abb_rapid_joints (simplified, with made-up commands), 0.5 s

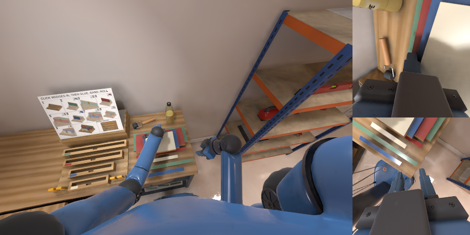R joints 9 -19 143 21 -107 -45, 345 -179 254, 30 30 -91, 71 -71 0, 36. L joints -24 14 72 -16 -57 -59, 599 45 73, 53 2 -85, -84 -3 -53, 0. Torso joints 814. Base. Camera 103 -11 918, 58 -9 -81, -15 -99 0
T_ROB_R: MoveAbsJ [8.8,-19.3,142.8,21.1,-106.9,-44.5], v10, fine, tool0;
T_ROB_R: g_MoveTo 35.6;
T_ROB_L: MoveAbsJ [-23.6,13.7,72.1,-15.9,-57.1,-59.1], v10, fine, tool0;
T_ROB_L: g_MoveTo 0.0;
Set_torso [814.2];
Set_base [0.0,0.0,0.0];

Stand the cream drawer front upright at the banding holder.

T_ROB_L: MoveAbsJ [-27.0,4.9,91.6,-16.1,-68.4,-58.8], v200, fine, tool0;
T_ROB_L: g_MoveTo 40.0;
Set_base [-0.1,0.1,0.0];
